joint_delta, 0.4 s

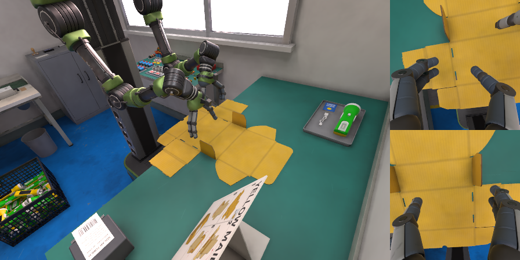R joints -11 25 92 36 -92 105, 648 -48 103, 27 0 -96, 0 -100 0, 126, tips 0 -73 146, 12 73 147, -12 73 146. L joints -3 11 112 40 -104 86, 576 127 112, 43 -2 -90, -24 -97 -10, 61, tips 0 39 145, 12 -39 146, -12 -39 146. Torso joints 585. Base. Camera 1082 -510 602, -57 53 -63, 74 66 -12

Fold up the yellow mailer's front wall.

R458435538452588474500t500499499i500501500m500500500 L422268683385619296501t500500500i500500500m500500500 B500500500
